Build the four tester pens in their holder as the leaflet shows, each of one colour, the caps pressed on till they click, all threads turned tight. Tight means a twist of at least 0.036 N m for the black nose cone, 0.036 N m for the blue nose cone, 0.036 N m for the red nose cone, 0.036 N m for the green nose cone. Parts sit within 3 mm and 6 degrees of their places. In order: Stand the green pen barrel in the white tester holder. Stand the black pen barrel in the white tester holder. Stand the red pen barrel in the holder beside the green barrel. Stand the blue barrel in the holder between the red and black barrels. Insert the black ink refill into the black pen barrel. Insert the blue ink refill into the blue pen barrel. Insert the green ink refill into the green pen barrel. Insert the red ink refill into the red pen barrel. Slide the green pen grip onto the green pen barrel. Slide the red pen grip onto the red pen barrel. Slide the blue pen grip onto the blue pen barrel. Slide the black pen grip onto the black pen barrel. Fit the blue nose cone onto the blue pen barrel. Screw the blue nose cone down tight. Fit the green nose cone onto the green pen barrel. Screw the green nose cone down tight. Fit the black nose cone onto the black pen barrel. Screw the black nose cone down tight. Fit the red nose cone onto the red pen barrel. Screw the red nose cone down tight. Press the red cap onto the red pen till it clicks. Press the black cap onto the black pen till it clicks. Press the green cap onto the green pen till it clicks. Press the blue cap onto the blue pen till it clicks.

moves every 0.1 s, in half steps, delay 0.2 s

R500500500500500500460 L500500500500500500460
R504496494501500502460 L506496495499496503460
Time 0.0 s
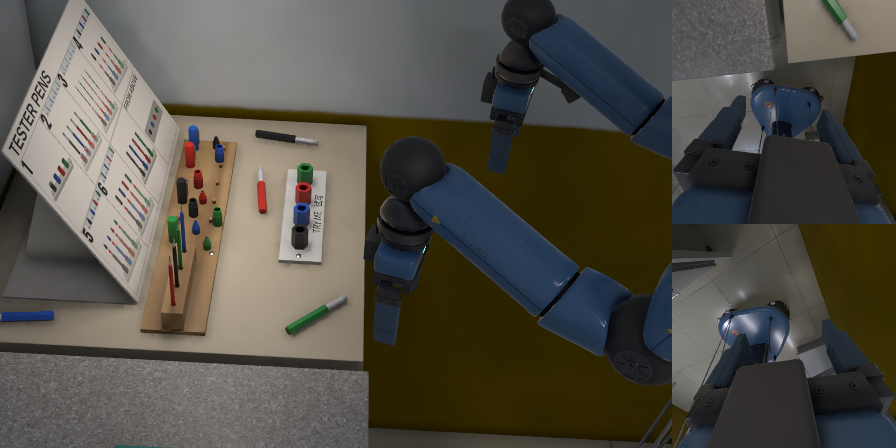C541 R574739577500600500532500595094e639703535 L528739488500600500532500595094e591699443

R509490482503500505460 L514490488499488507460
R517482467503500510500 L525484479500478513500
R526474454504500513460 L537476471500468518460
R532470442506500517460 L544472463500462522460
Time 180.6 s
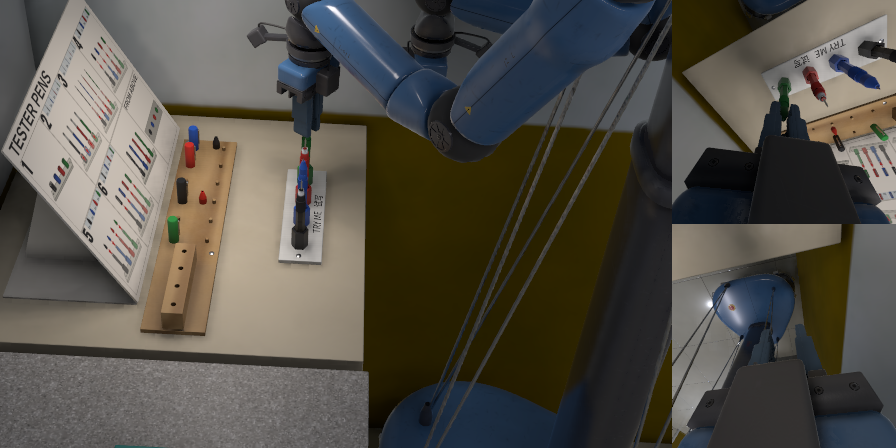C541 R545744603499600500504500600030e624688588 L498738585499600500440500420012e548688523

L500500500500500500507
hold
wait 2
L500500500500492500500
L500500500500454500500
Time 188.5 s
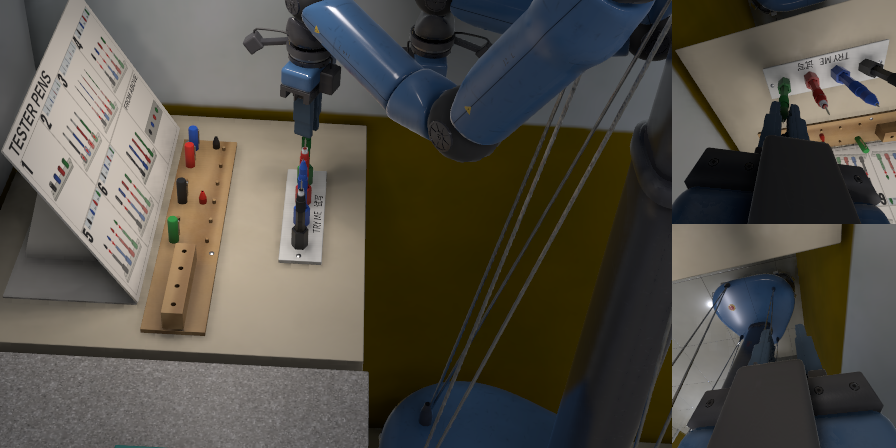C541 R545744603499600500504500600030e624688588 L498738585499600500459500409012e548688523

hold
hold
R500500500499500498491 L500500500500500500518
hold
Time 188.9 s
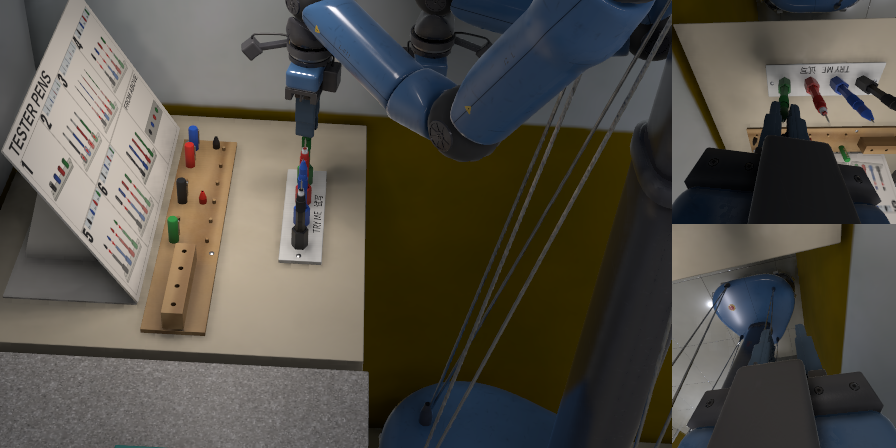C541 R545744603499600500504500600030e624688588 L498738585499600500476500403012e548688523

hold
hold
hold
hold
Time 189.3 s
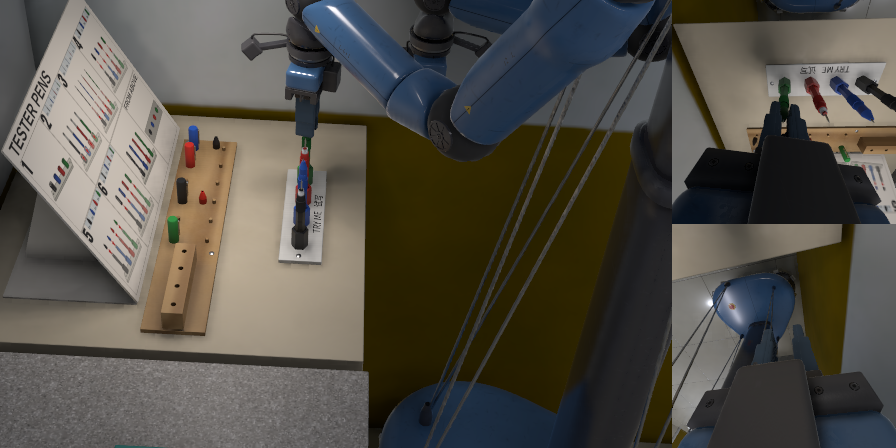C541 R545744603500600499504501600021e623688587 L498738585499600500476500403020e548688523

R498498501 L500494500
R487494500 L500476500
R470490502 L501458497502498499500
R445496502 L503456487504484498500
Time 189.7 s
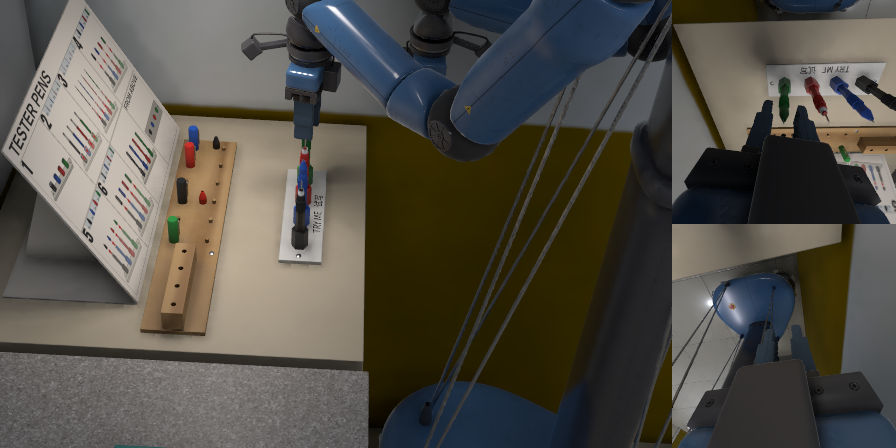C541 R544743603500600499504501600021e622689588 L498737585499600500476500403030e548688523

R423506502 L503466474507470496500
R404512505 L504480454511456495500
R393516504 L505488437515444495500
R388518504 L509494433517438494500
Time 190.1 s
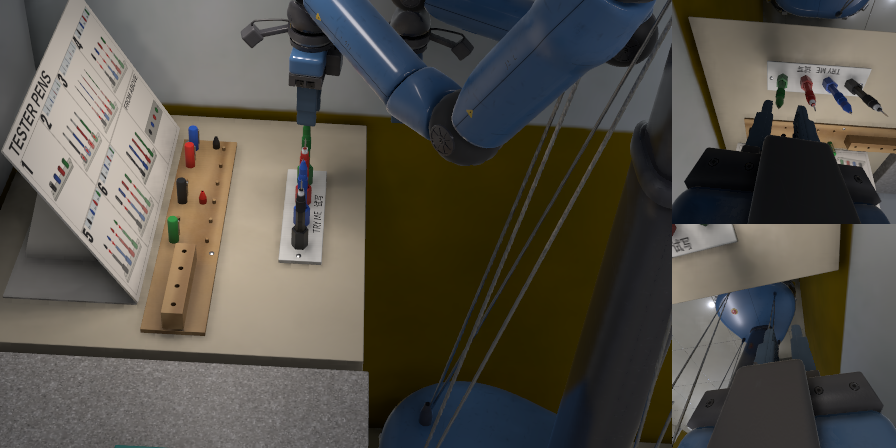C541 R531744603500600499504501600021e606696592 L499729581500600505492505400030e550690518

R388518504 L509500433516436492500
R390516503 L509502437514436493500
R389518506 L508502440514438493500
R389518506 L507502441515438495500
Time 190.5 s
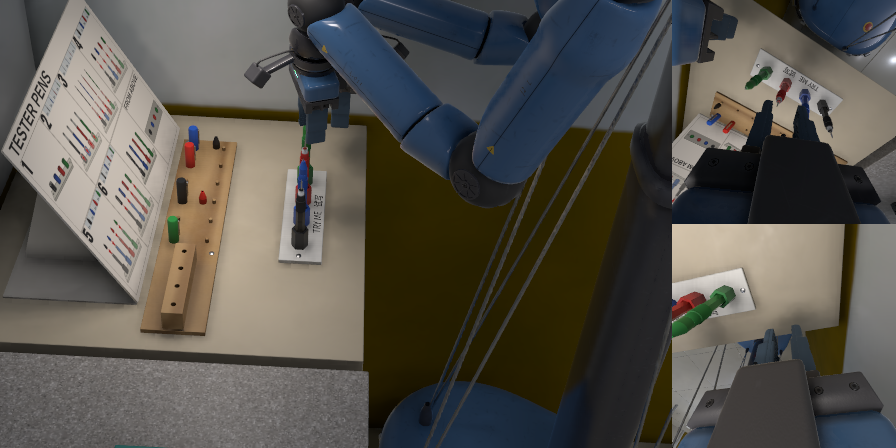C541 R505748604501600499504501600021e581699596 L500728566500598518540516410030e558696504

R389518506 L507502441515436495500
R389518506 L507502441517436494500
R393516504 L507502443517438494500
R408514503 L507500443514438493500
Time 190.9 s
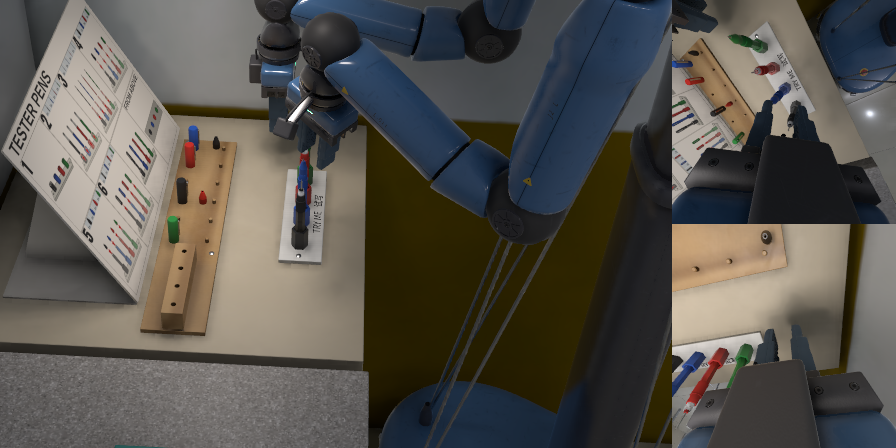C541 R483752605501600499504501600021e562697598 L502728554494596527575522437030e567699495

R428510504 L505500442514438493500
R451506504 L507502441515436495500
R471504501 L509502442515436495500
R488502499 L508500440517438494500
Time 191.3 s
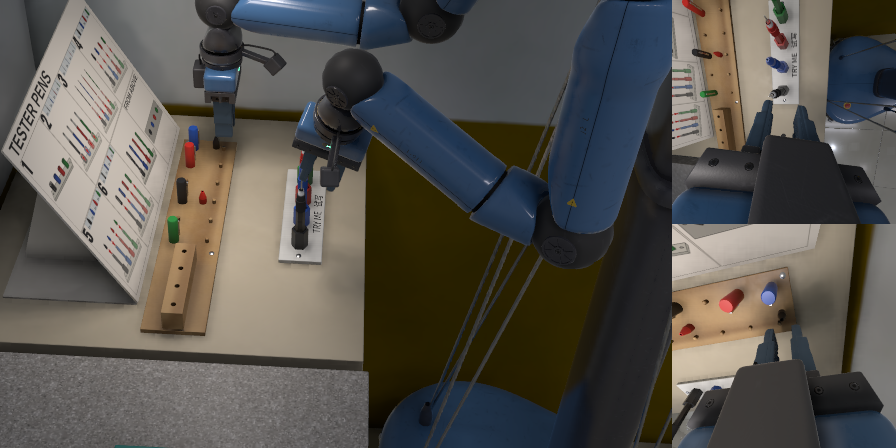C541 R461755606501600499504501600021e539689600 L503728539482592534597523489030e584699485

R498500501 L507500438517438494500
L507502437515436495500
L506502435515436495500
L507504434514438493500
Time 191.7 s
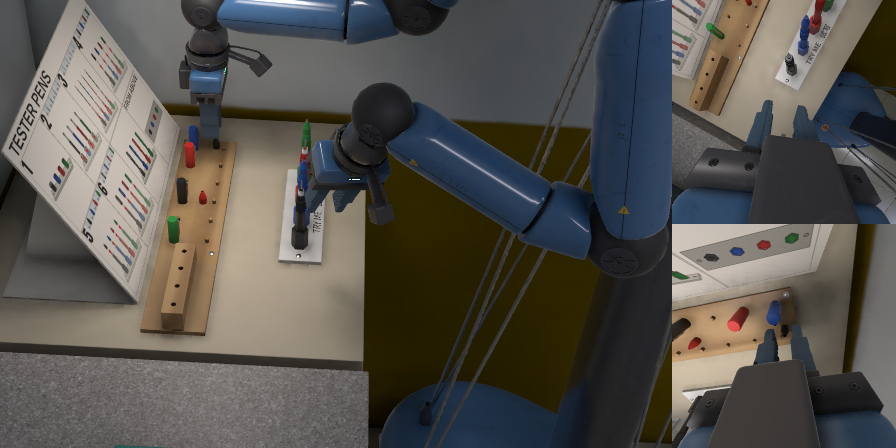C541 R459756606500600499504501600021e538688600 L505728525470589534591516539030e598696482

L507506434514440493500
L506510439513448496500
L505512451510458497500
L505514469505470497500
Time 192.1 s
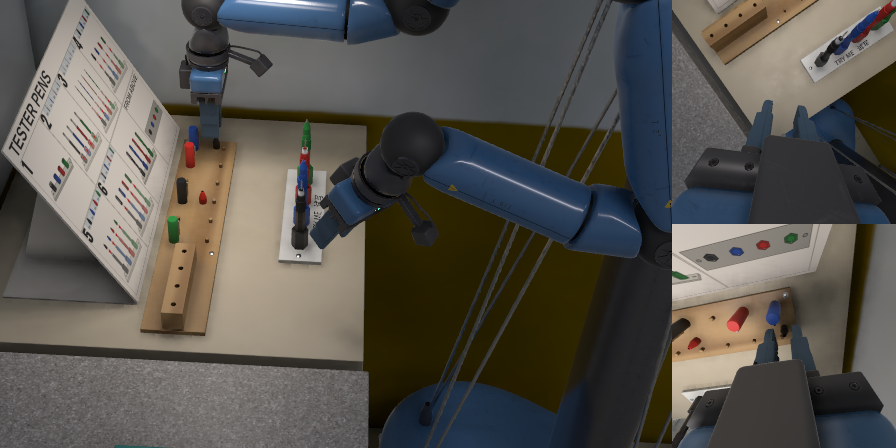C541 R459756606500600499504501600021e538689600 L506729511459587528563505578030e609693485

L502514486504482498500
L500510496
hold
hold
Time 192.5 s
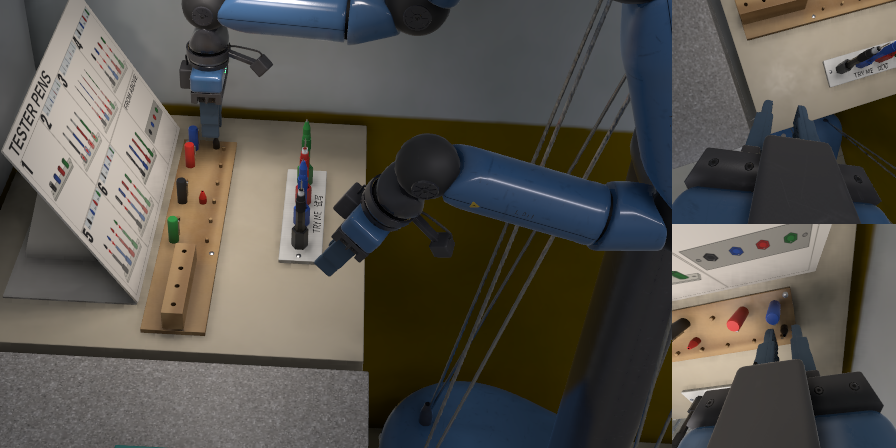C541 R459756606500600499504501600021e538689600 L507732505456586523546500589030e612692486

hold
R499510498
R499522498
R497526499
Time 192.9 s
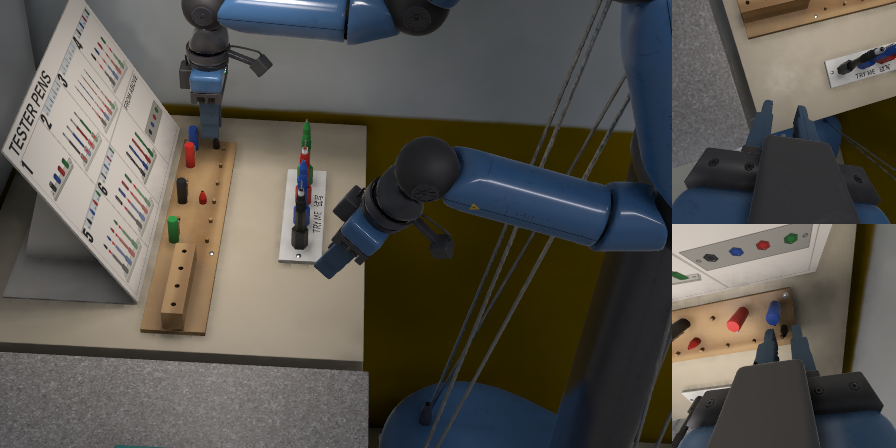C541 R459757606500600499504501600021e537688600 L507733505456587523546500589030e612692486

R497526499
R500520500
R502512499
R502506499
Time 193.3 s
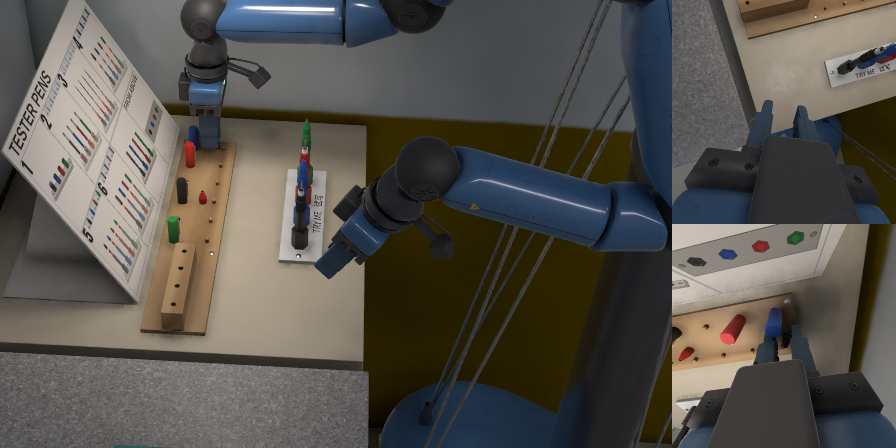C541 R458762606500600499504501600021e536688600 L507733505456587523546500589030e612692486

hold
hold
R500498500500500500479
hold
hold
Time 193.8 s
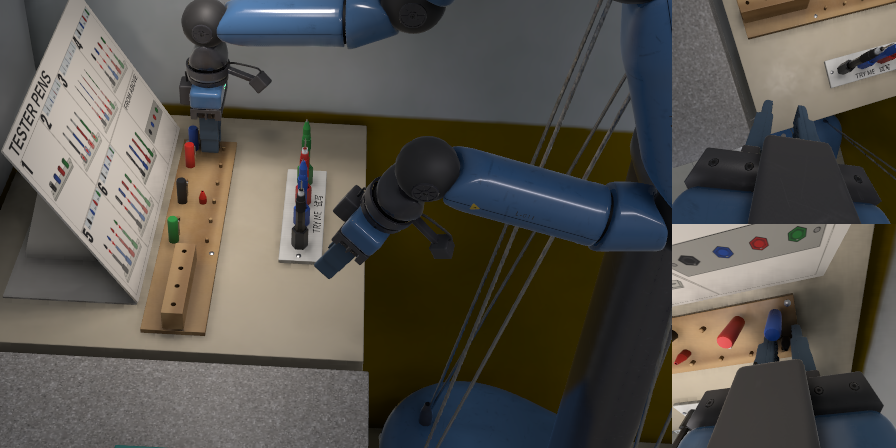C541 R458763606500600499504501600021e536688600 L507733505456587523546500589030e612692486

hold
hold
hold
R500498500
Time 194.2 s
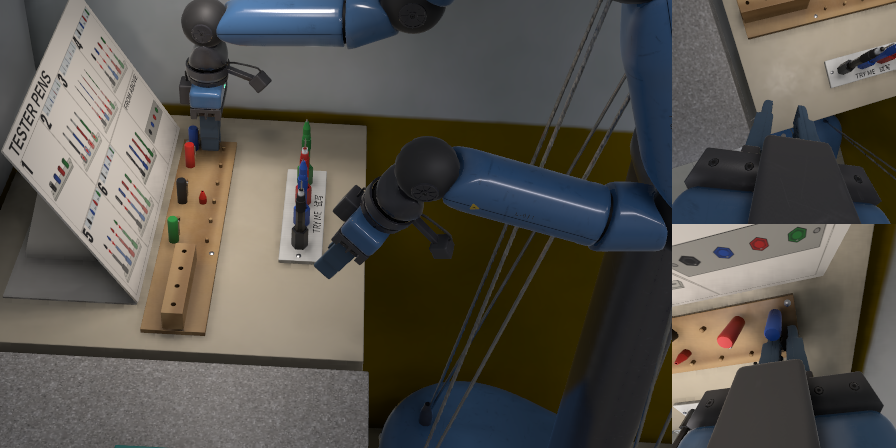C541 R458763606500600499504501600011e536688600 L507733505456587523546500589030e612692486

R500486500501494502500
R502472499501488502500
R507462492500474500500
R512456483500460500500
R519458471501450502500
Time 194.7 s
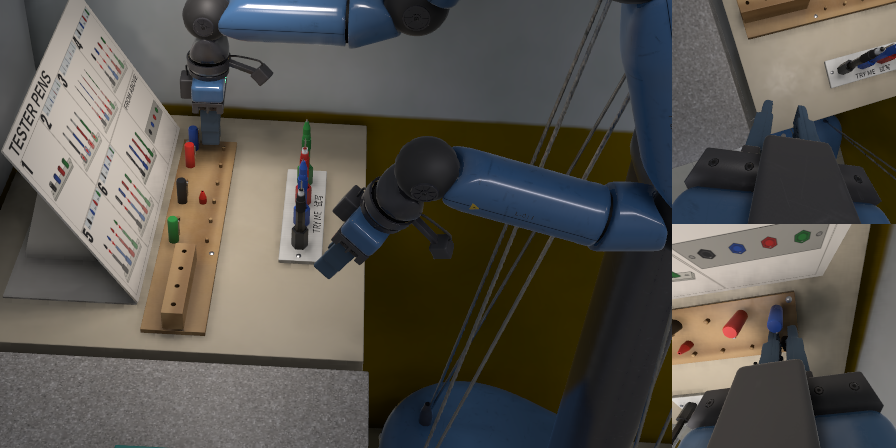C541 R459758605499600500493500600011e538689599 L507733505456587523546500589030e612692486

R523462462501442502500
R526468458500438500500
R527474455500438500500
R529480455501438502500
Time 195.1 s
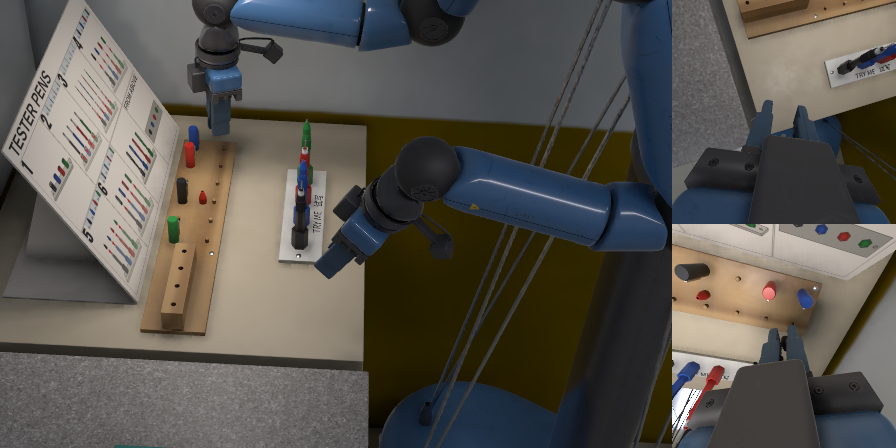C541 R464749598498600500451499587011e545692596 L507733505456587523546500589030e612692486

R530482456501438502500
R528482457501438502500
R529480455500438500500
R528480453500438500500
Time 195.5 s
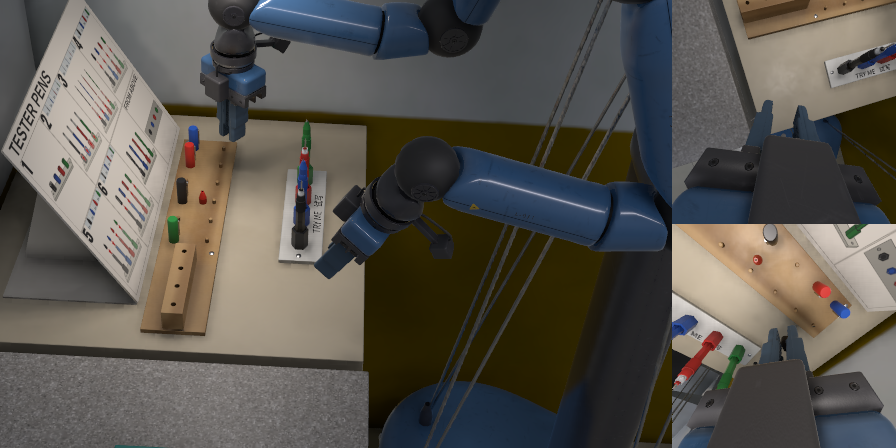C541 R470744588497600499416497554011e551694594 L507733505456587523546500589030e612692486

R530480452501440502500
R532478448499440503500
R537478444499442503500
R542472432501460502500
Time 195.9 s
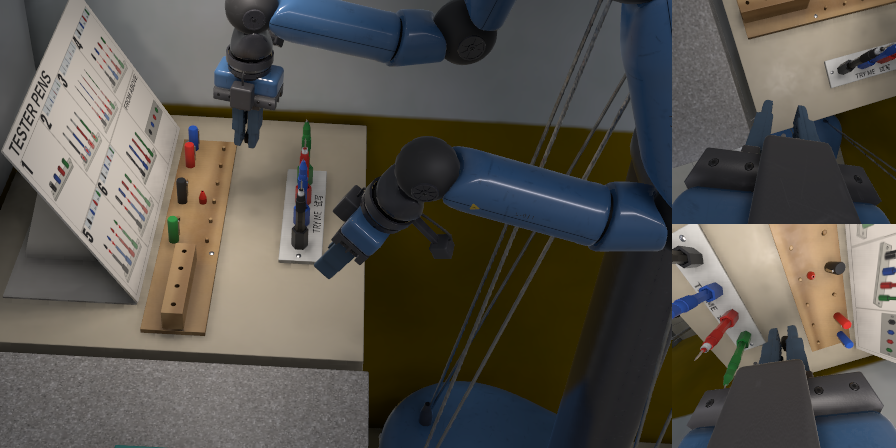C541 R477740577496600498401496510011e557696592 L507733505456587523546500589030e612692486

R550466422500480500500
R554464415
R556466414
R548474425
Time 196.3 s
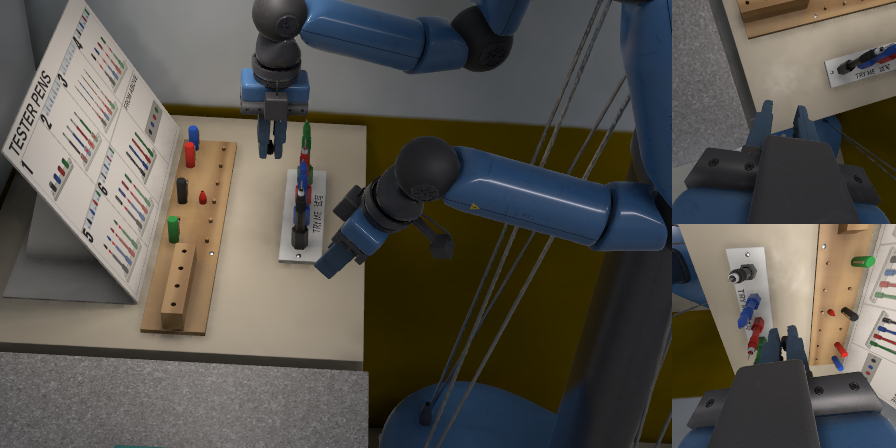C541 R486734562495600498401495489011e561697590 L507733505456587523546500589030e612692486

R537486439
R523500460
R512508479 L500500500
hold
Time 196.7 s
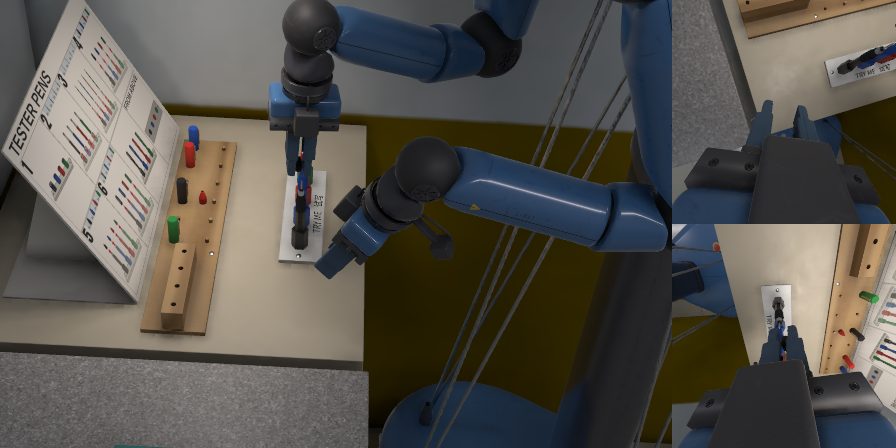C541 R496729546495600498401495489011e564697586 L507733505456587523546500589030e612692486

R502502499500500500500
hold
hold
R499502498502500495500
R499506498503500492500
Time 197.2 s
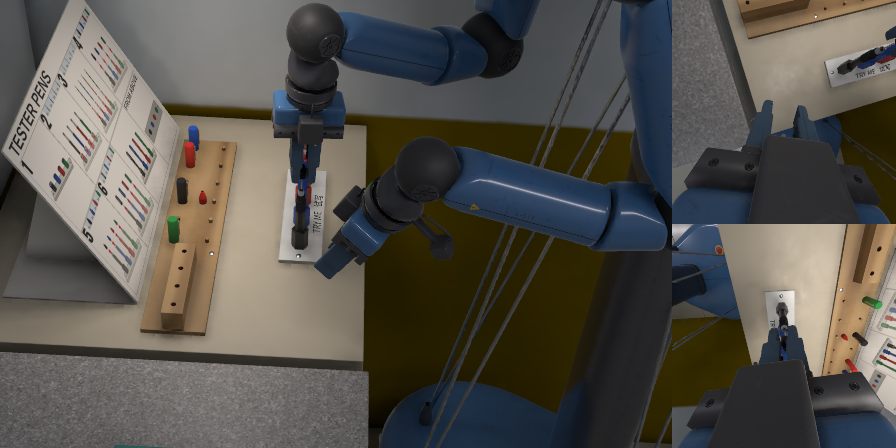C541 R497730545495600497401495490011e564697586 L507733505456587523546500589030e612692486

R499512498504500494500
R500518500
R500518500
R501516502
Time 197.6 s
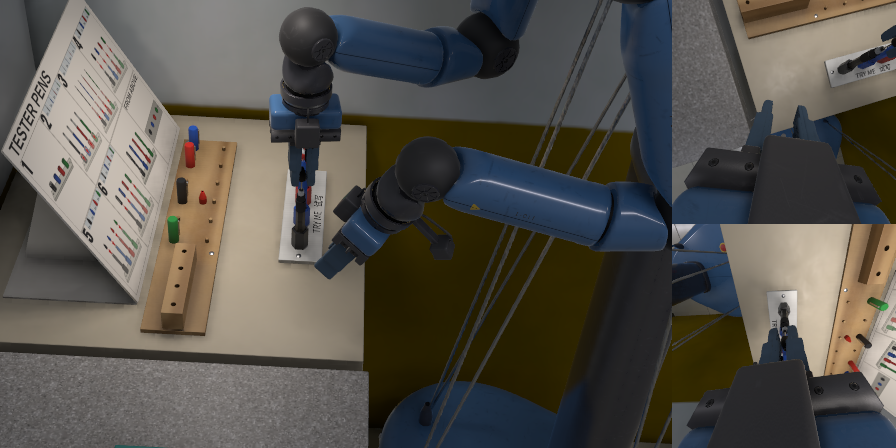C541 R497732545500600500401500489011e563697585 L507733505456587523546500589030e612692486

R501512502
R500508500
R500506500
R502506499
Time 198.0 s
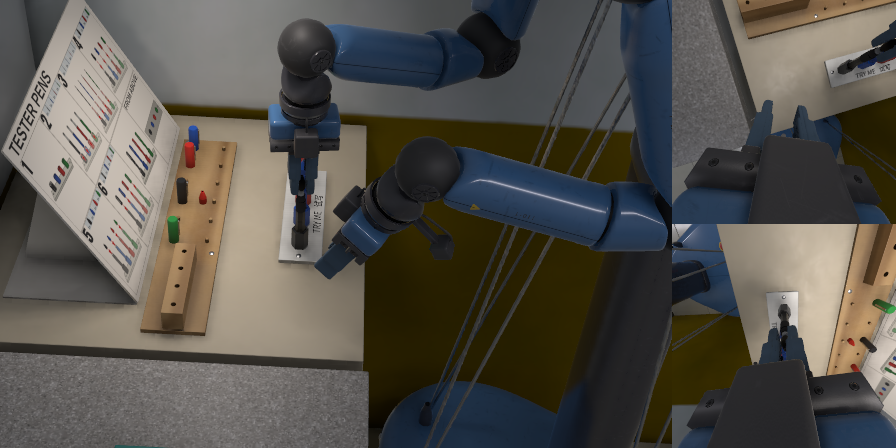C541 R497736545500600499401500489011e563697585 L507733505456587523546500589030e612692486

R502504499
R500502500
hold
hold
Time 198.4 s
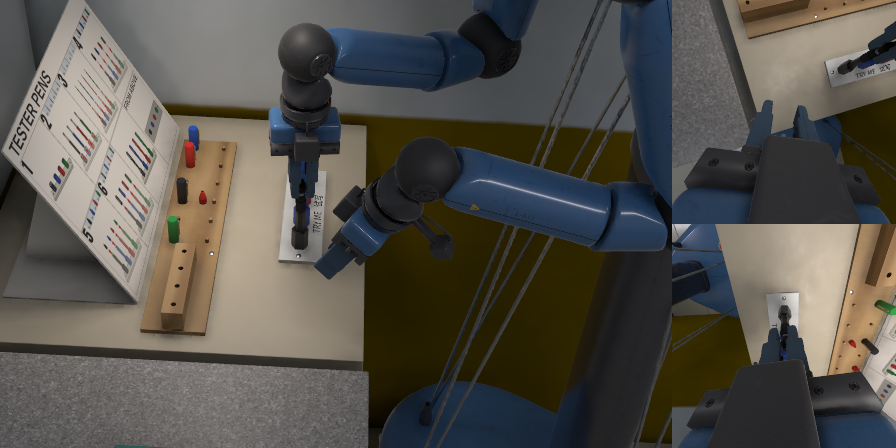C541 R497737545500600500401500489011e564697586 L507733505456587523546500589030e612692486

R500502500499500498506
R500504500499508498500
R496504500500544500500
R494502501500584500500
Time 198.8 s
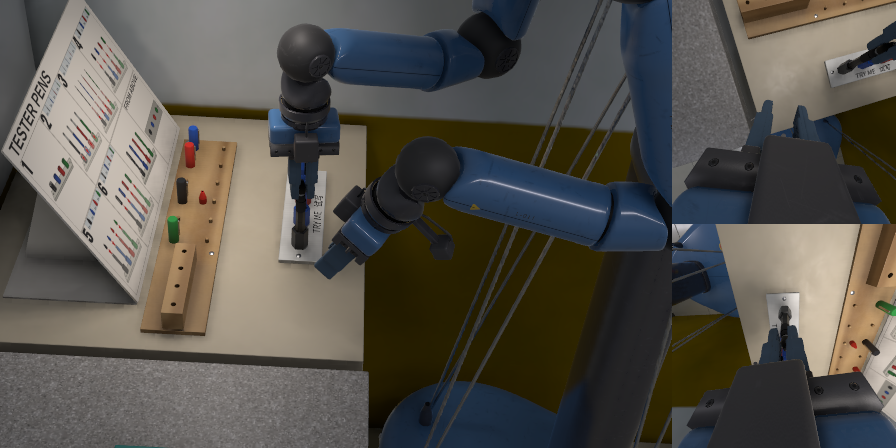C541 R497737545500600499400500492011e563697586 L507733505456587523546500589030e612692486

R492502502500602500500
R493502504500604500500
R494502505500604500500
R496502506500604500500
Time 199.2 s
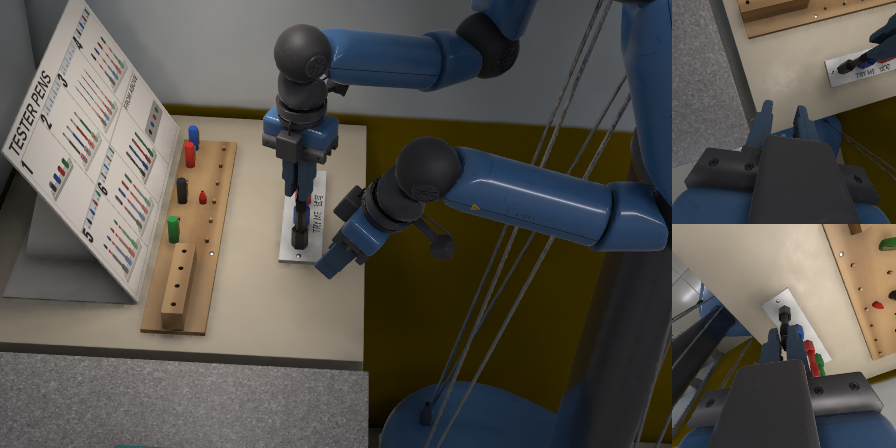C541 R495737545500600499419500559012e562697585 L507733505456586523546500589030e612692486

R496502506500604500500
R497502508500604500500
R499502507500606500500
R502502508500606500500
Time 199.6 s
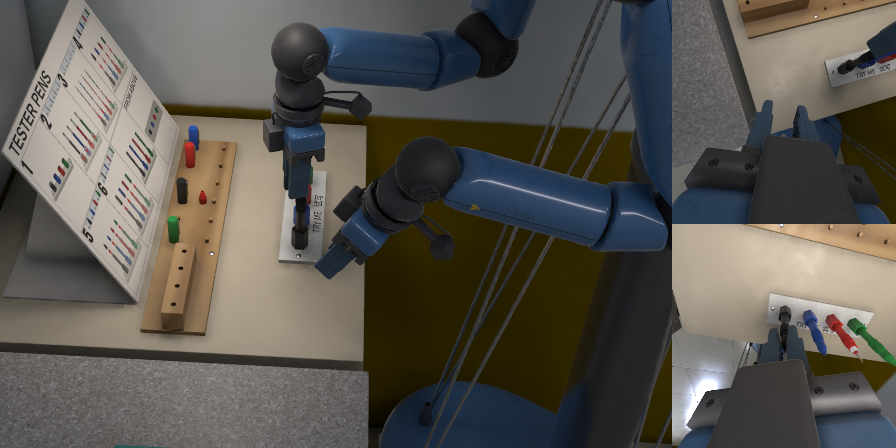C541 R495737547500600500486500599012e562697586 L507733505456587523546500589030e612692486

R504502507500604500500
R504502507500604500500
R505502506500604500500
R507502505500604500500
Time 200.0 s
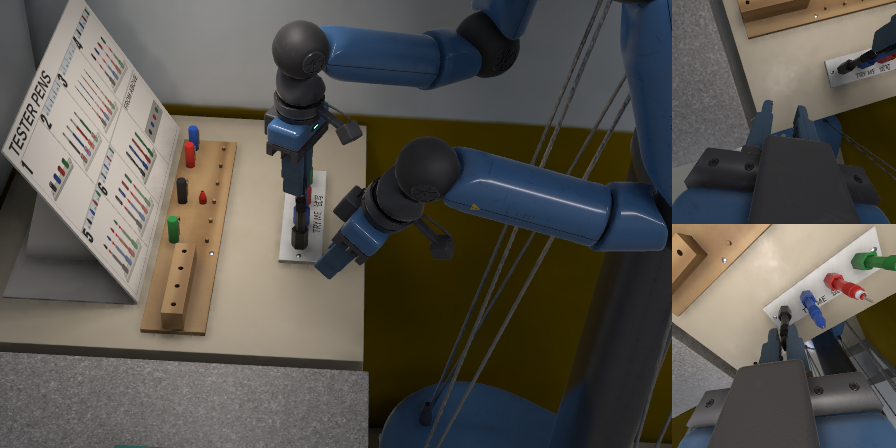C541 R495737548499600500554500584012e563697586 L507733505456587523546500589030e612692486

R506502504500606500500
R507502501500606500500
R507502501500604500500
R506502499500604500500
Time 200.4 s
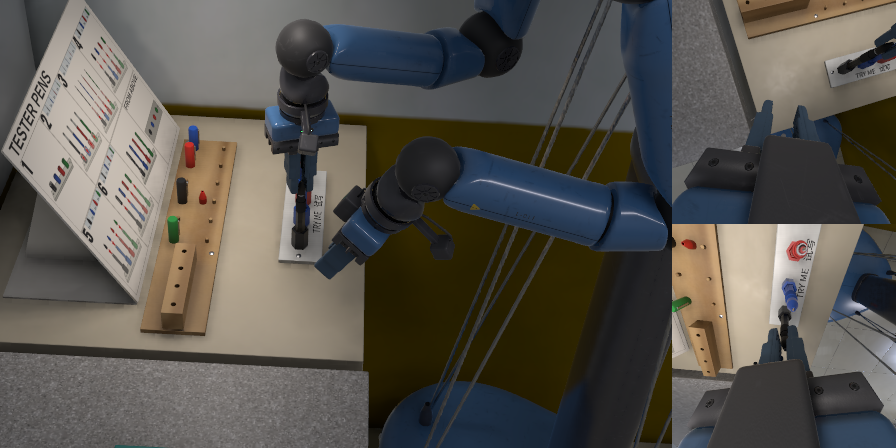C541 R496737549500600500600500509012e564697587 L507733505456587523546500589030e612692486

R508502498500604500500
R507502496500596500500
R504502498500560500500
R502502499500522500500
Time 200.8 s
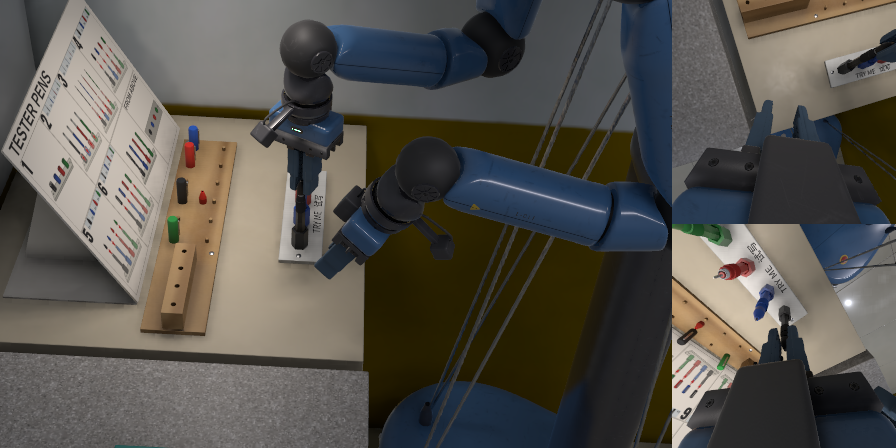C541 R498737549500600500577500437012e565698587 L507733505456587523546500589030e612692486

hold
hold
R500502500500498500510
R500502500500498500507
hold
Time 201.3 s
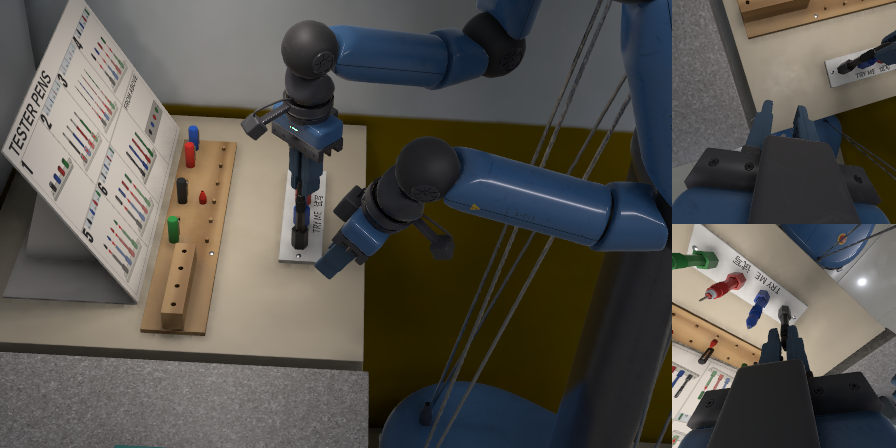C541 R498737548500600500571500429012e565698587 L507733505456587523546500589030e612692486

hold
hold
hold
R500498500500492500500
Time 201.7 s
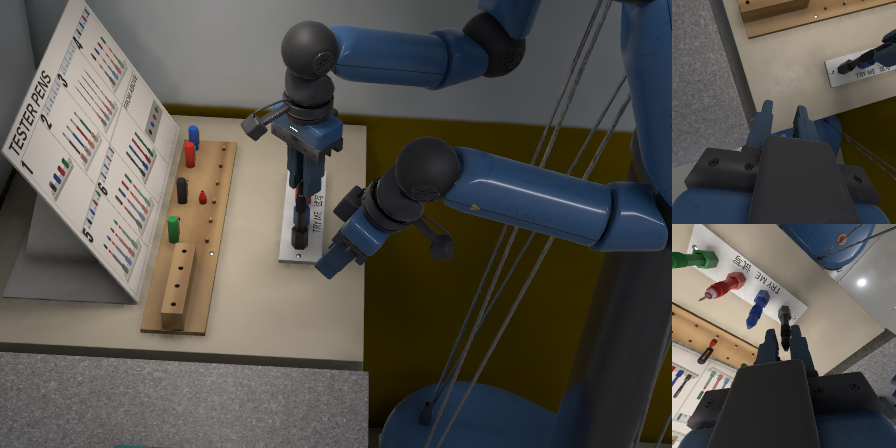C541 R498738549500600500571500430019e565698587 L507733505456587523546500589030e612692486

R498498501500452500500
R495498503500408500500
R492500502500388500500
R493500499500386500500
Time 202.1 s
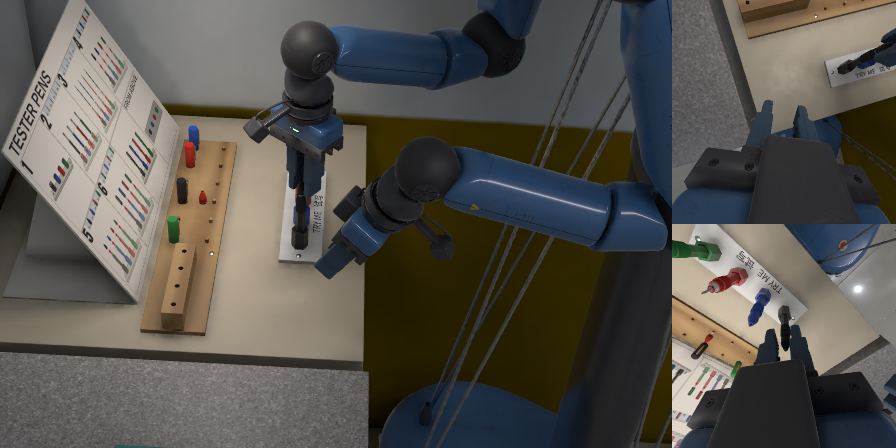C541 R498738549500600500587500451019e565698587 L507733505456587523546500589030e612692486

R493500499500386500500
R495498498500384500500
R496498496500386500500
R497500495500386500500
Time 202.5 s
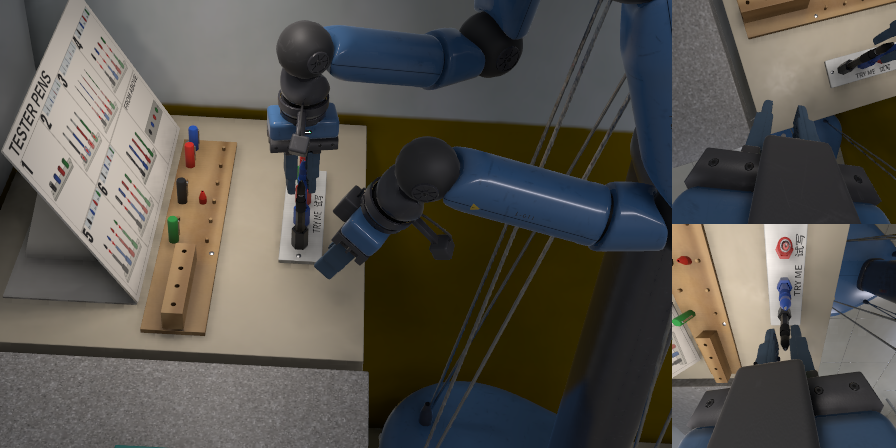C541 R496738549500600500593500536019e564697587 L507733505456587523546500589030e612692486

R497500495500384500500
R499498494500386500500
R502498495500386500500
R502500495500384500500
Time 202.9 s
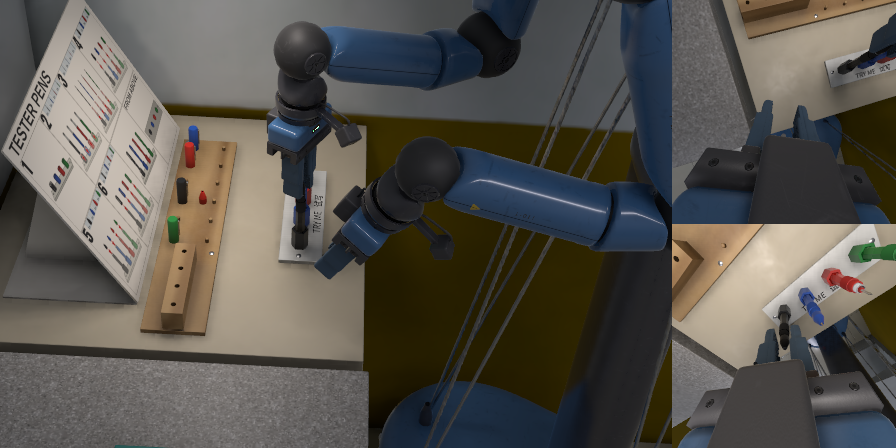C541 R495738547500600500531500595019e563697586 L507733505456587523546500589030e612692486

R503500496500386500500
R504500498500386500500
R504500498500386500500
R504500498500386500500
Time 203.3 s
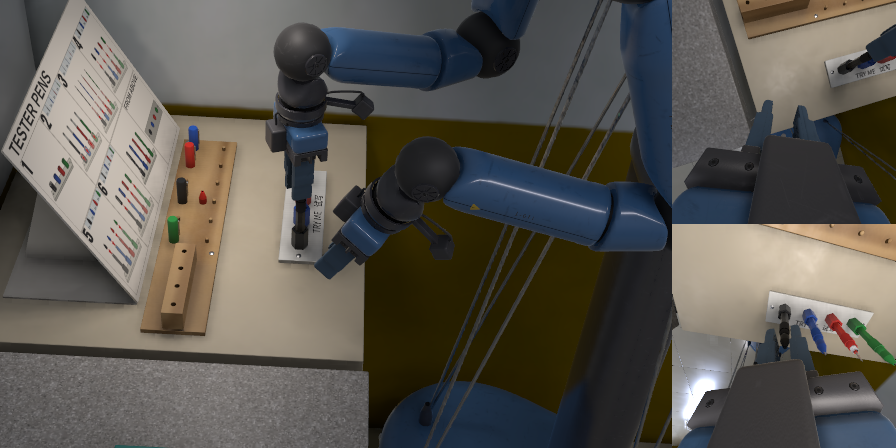C541 R496737546500600500446500584019e563697586 L507733505456587523546500589030e612692486

R504500500500386500500
R503500501500386500500
R503498501500386500500
R504498503500386500500
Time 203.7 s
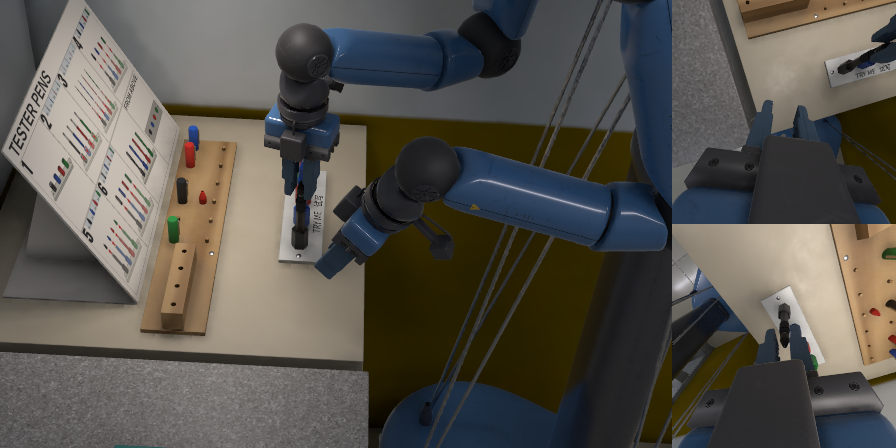C541 R497738546500600499401500511019e564697586 L507733505456587523546500589030e612692486

R502500504500384500500
R499500503500384500500
R498500501500386500500
R498500501500386500500
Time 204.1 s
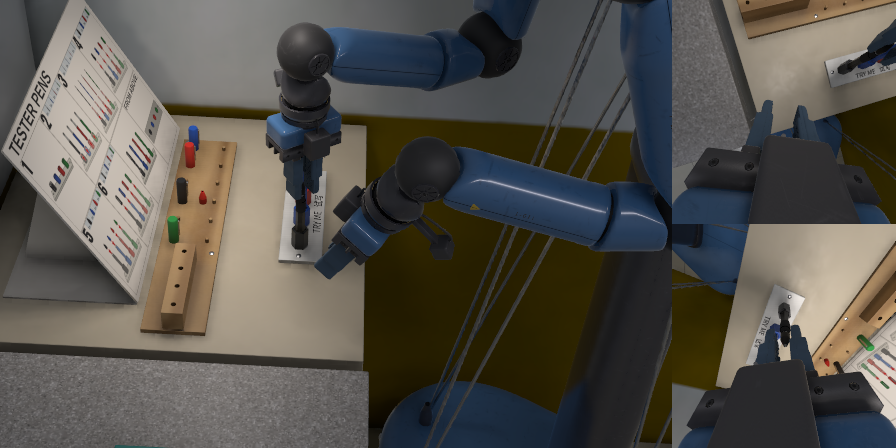C541 R497738547501600500429500430019e564697586 L507733505456587523546500589030e612692486

R500500500498386501500
R500500500498394501500
R501500502500434500500
hold
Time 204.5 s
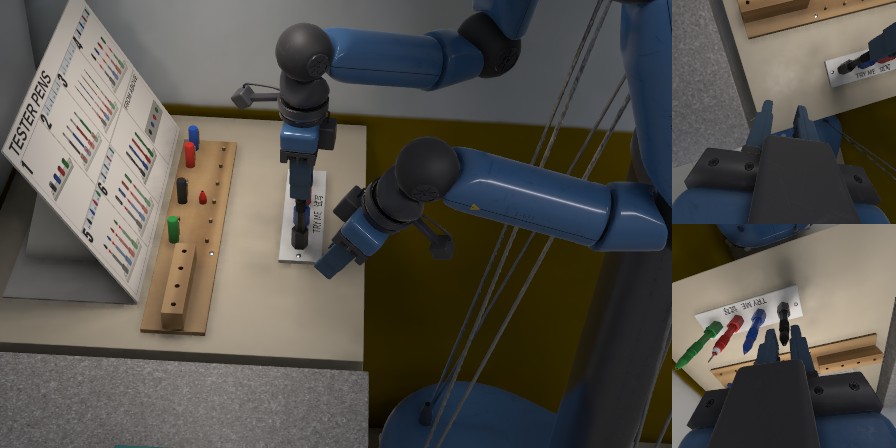C541 R497738547501600500509500400019e564697586 L507733505456587523546500589030e612692486

R500498500
R500498500500500500500
hold
R500500500500500500496
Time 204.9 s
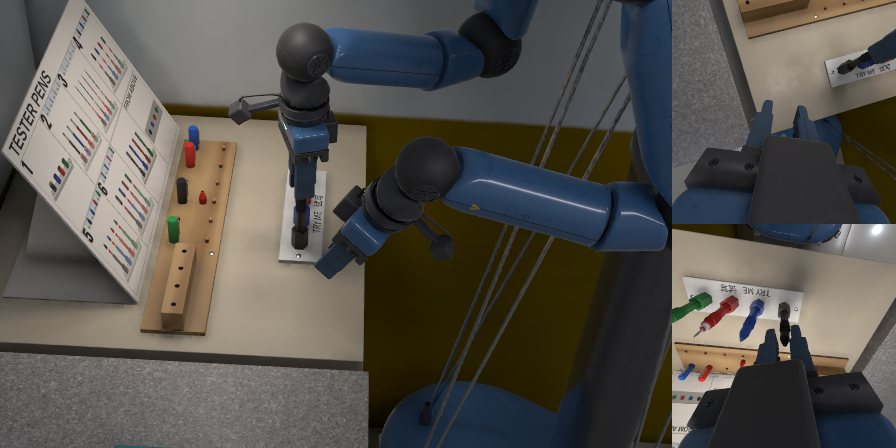C541 R497737547501600500527500404019e564697586 L507733505456587523546500589030e612692486

hold
hold
hold
R500500500500500500496
hold
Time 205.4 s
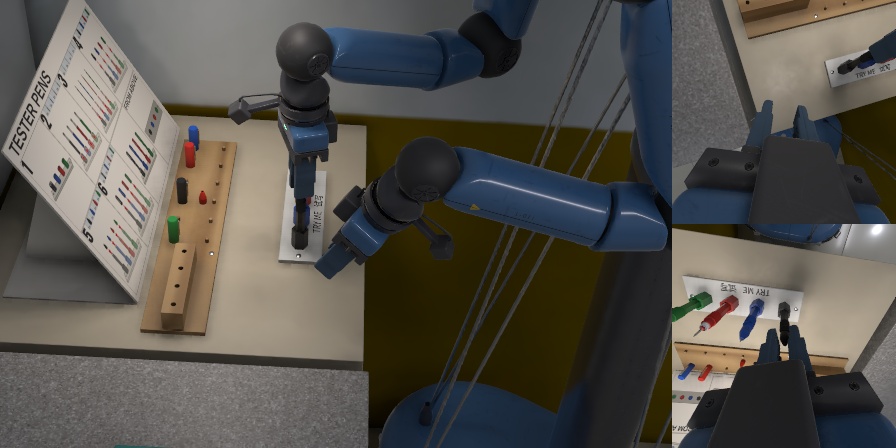C541 R497738547501600500528500404015e564697586 L507733505456587523546500589030e612692486

R500500500500500500497
hold
R500500500500508500500
R500500500500546500500
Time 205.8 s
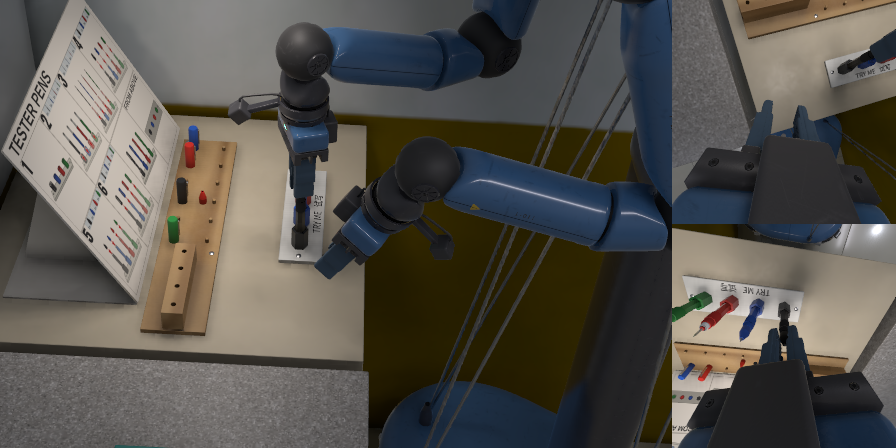C541 R497738547501600500528500404012e564697586 L507733505456587523546500589030e612692486

R500500500500586500500
R500500500500604500500
R500500500500606500500
R500500500500606500500
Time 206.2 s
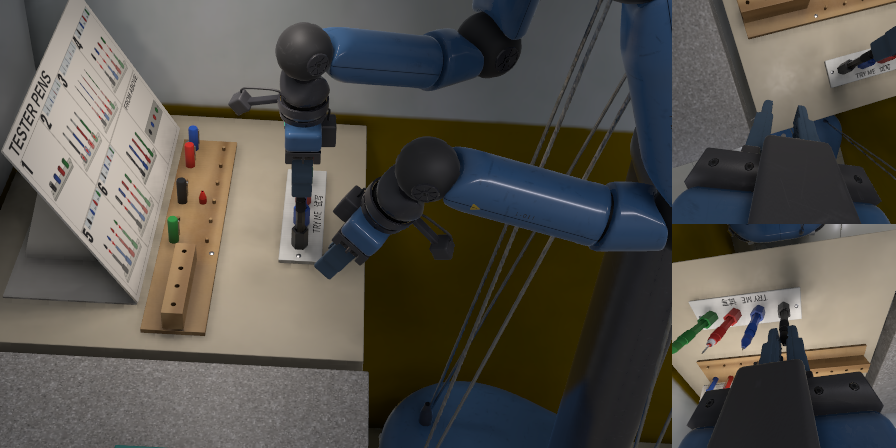C541 R497738547501600500483500401012e564697586 L507733505456587523546500589030e612692486

R500500500500608500500
R500500500500608500500
R500500500500606500500
R500500500500606500500
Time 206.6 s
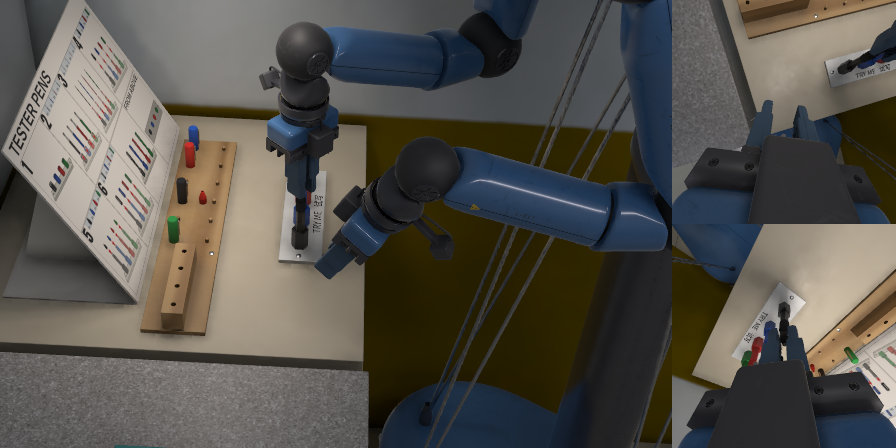C541 R497738547501600499416500446012e564697586 L507733505456587523546500589030e612692486

R500500500502606499500
R500500500502606499500
R500500500500606500500
R500500500500608500500
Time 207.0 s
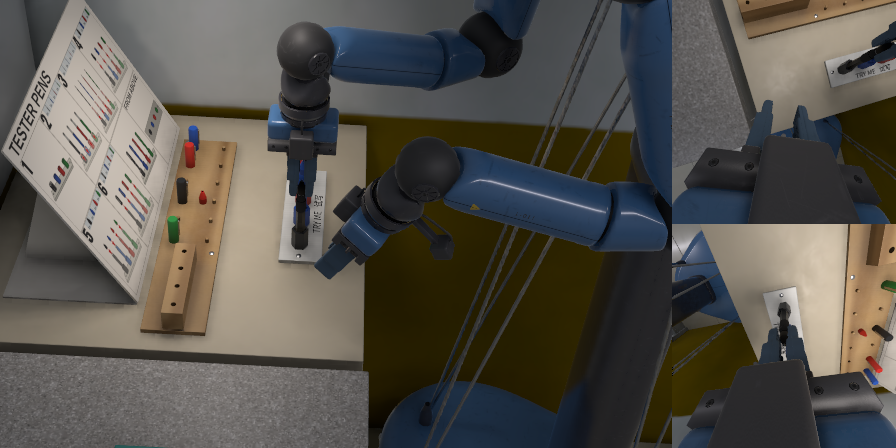C541 R497738547500600499403500525012e564697586 L507733505456587523546500589030e612692486

R500500500500608500500
R500500500500606500500
R500500500500606500500
R500500500500608500500
